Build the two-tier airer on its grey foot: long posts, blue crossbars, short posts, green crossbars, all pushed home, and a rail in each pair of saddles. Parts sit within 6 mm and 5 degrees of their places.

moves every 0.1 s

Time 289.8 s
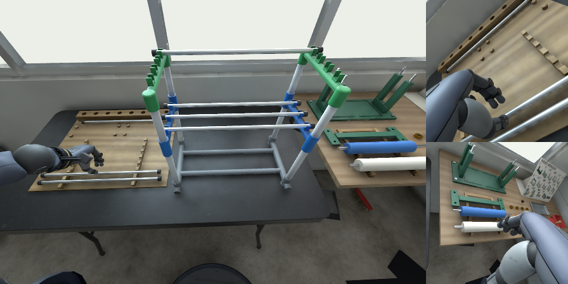C548 R618568302500600500556500583096t515488623i521606624m504606625r487607622l472604602e639553216 L395638338500600500504500400017t515469624i524437625m506437625r490460566l478461560e363555248 E506549

L500507500
hold
hold
L500505499
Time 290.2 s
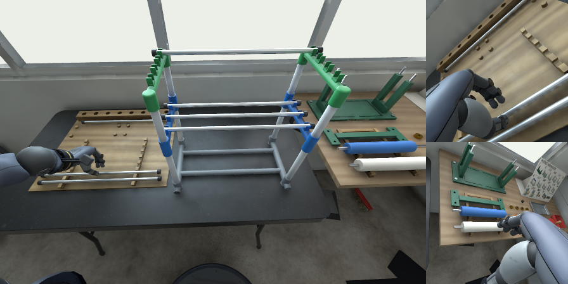C548 R618568302500600500556500583096t515488623i521606624m504606625r487607622l472604602e639553217 L395640338500600500505500400017t515469624i524437625m506437625r490460566l478461560e363555249 E506549

L500511499
L500513500
L500512500
L500510500
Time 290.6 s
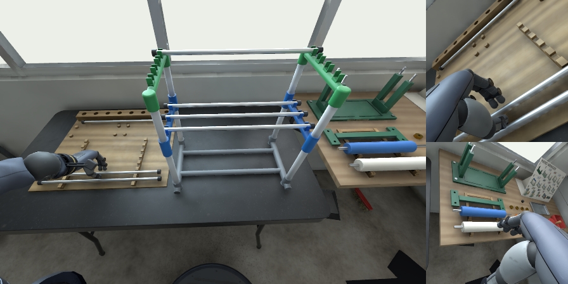C548 R618568302500600500556500583096t515488623i521606624m504606625r487607622l472604602e639553216 L395645337500600500504500400017t515469624i524437625m506437625r490460566l478461560e364556251 E506549

L500507500
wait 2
Lt500501500
hold
Lt500497500i500503500m500504500
Lt500496500i500504500m500505500
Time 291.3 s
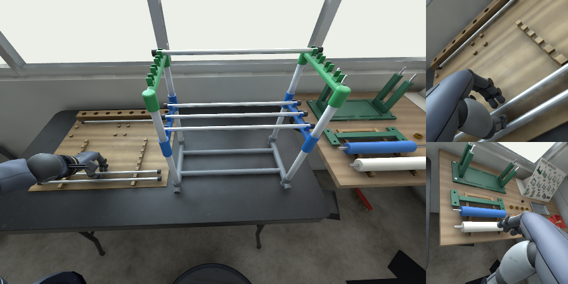C548 R618568302500600500556500583096t515488623i521606624m504606625r487607622l472604602e639553216 L395646337500600500504500400016t515469624i524437625m506438625r490460566l478461560e364556252 E506549

Lt500496500m500505500
Lt500496500i500504500m500505500
Lt500496500i500504500m500500499
Lt500501500i500504500m500500499
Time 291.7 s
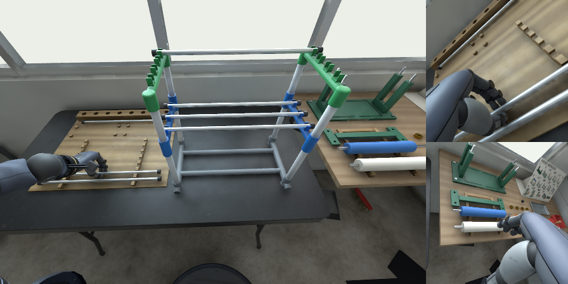C548 R618568302500600500556500583096t515488623i521606624m504606625r487607622l472604602e639553216 L395646338500600500504500400009t515465625i524441625m507441626r490460566l478461560e364556252 E506549

Lt500495498i499501499m499504498
Lt501489496i499504498m499508498r500500498l501500498
Lt502482493i498507497m499510496r500500497
Lt502482494i499508497m500510496l501500497
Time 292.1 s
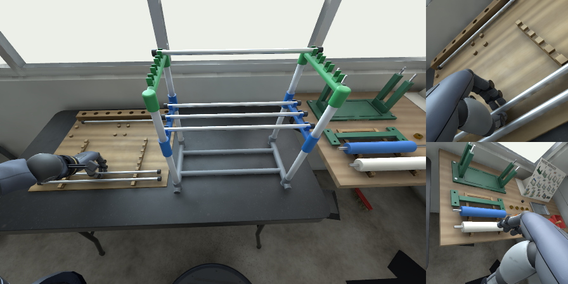C548 R618568302500600500556500583096t515488623i521606624m504606625r487607622l472604602e639553216 L395646337500600500504500400007t515464624i523442625m506442625r490460564l479461558e364556252 E506549

Lr500500497l501500497
L500497500r500500497
L500492500l500500498
L500485500r500500497l500500498
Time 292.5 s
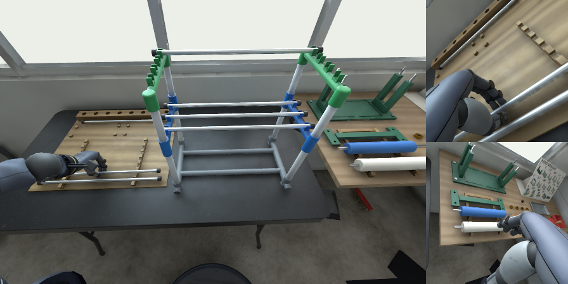C548 R618568302500600500556500583096t515488623i521606624m504606625r487607622l472604602e639553216 L395645337500600500504500400006t515464624i524442625m507442626r490460561l479461555e364556251 E506549

L500478500
L500468500r500499497l500499498
L500459500
L501449500
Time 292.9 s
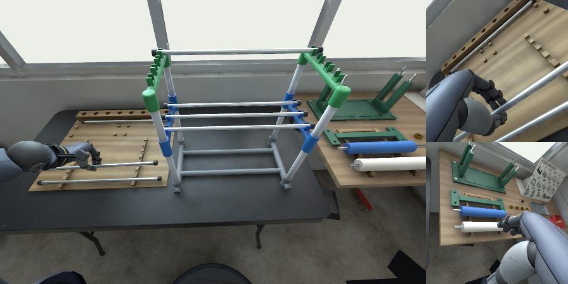C548 R618568302500600500556500583096t515488623i521606624m504606625r487607622l472604602e639553216 L395634337500600500505500400006t516464624i524442625m507442626r490459558l479460553e363554246 E506549

L501442501r500499498l500499498
L502439501
L502439501
L503439501r500498499l500499499
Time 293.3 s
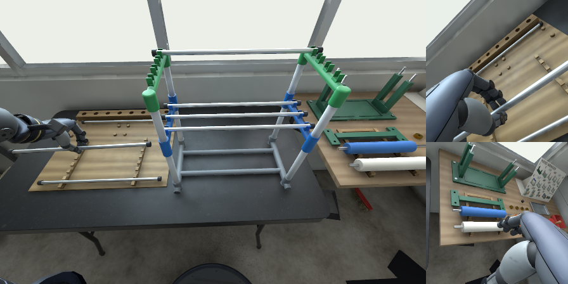C548 R618568302500600500556500583096t515488623i521606624m504606625r487607622l472604602e639553217 L396605338500600500504500400006t516464624i524442625m507442626r490458556l478459551e363552240 E506549

L504438502
L505438503
L505439503
L507439504
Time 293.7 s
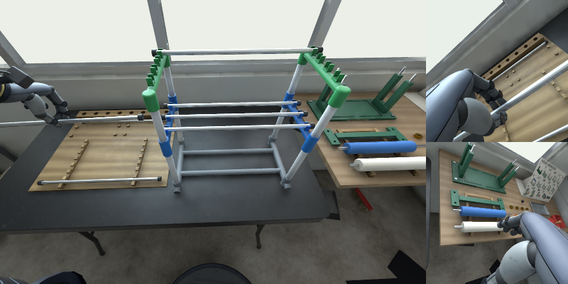C548 R618568302500600500556500583096t515488623i521606624m504606625r487607622l472604602e639553217 L398578339500600500504500400006t516464624i524442625m507442626r490457555l478458551e363552245 E506549

L508439505
L510440505
L512440506e510485539
L515441507500500500500e513479540
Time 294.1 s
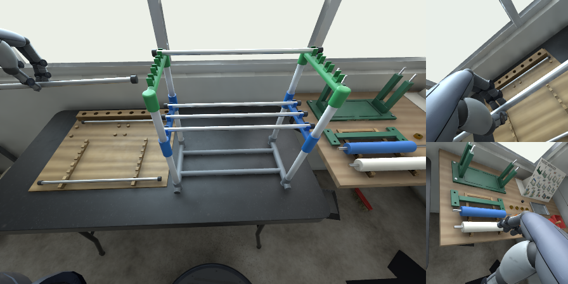C548 R618568302500600500556500583096t515488623i521606624m504606625r487607622l472604602e639552216 L401555340500600500504500400006t516464624i524442625m507442626r490457555l478458551e366548261 E506549

L519442509e518475543
L525446512e523472544
L532451516e527469542
L542465520e530472539
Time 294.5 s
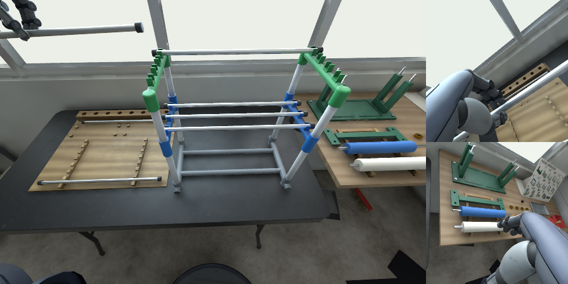C548 R618568302500600500556500583096t515488623i521606624m504606625r487607622l472604602e639553216 L413528346500600500504500400006t516464624i524442625m507442626r490457555l478458551e376536280 E506549

L550480523e530474532
L554494524e528477525
L556503522e528484525
L558507519e530489526
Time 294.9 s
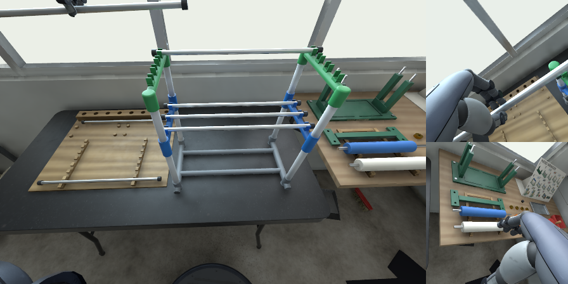C548 R618568302500600500556500583096t515488623i521606624m504606625r487607622l472604602e639553217 L436523356500600500504500400006t516464624i524442625m507442626r490457555l478458551e388526293 E506549

L559508517e533489525
L560507513
L561507509
L561507504
